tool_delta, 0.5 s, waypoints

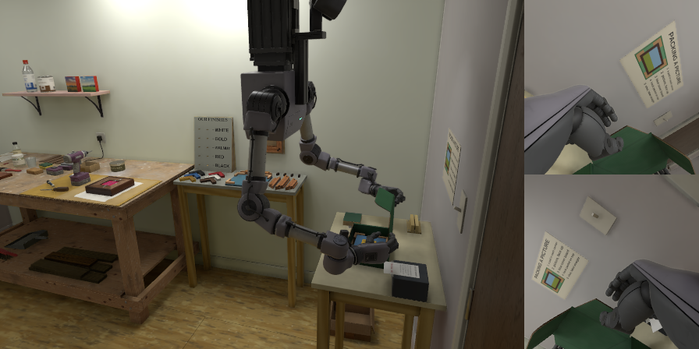R 406 628 1136, 53 -5 84, 84 0 -53, 27, tips 15 26 124, 22 68 125, 5 68 126, -11 40 66, -27 38 60. L 547 627 1466, -25 -5 -97, -97 0 25, 28, tips 15 -25 124, 22 -68 125, 5 -68 125, -11 -40 66, -27 -38 59. Base. Camera 811, -1 32 95, 100 4 0

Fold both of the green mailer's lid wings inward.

R501506538506500500501t500500500i500500500m500500500r500501499l500500499 L500499536503500500501t500501500i500500500m500500500r500500500l500500500 B500500500
